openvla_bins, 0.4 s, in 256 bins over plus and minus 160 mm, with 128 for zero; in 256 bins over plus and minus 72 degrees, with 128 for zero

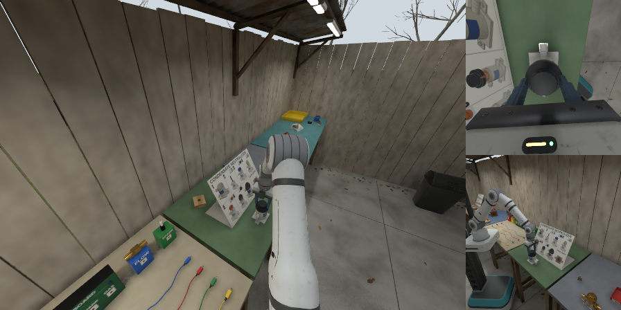R 164 270 902, 0 86 51, 87 25 -42, 59. Base. Camera 795, 0 -86 -51

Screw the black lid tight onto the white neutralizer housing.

128 128 128 128 59 87 136 128 128 128
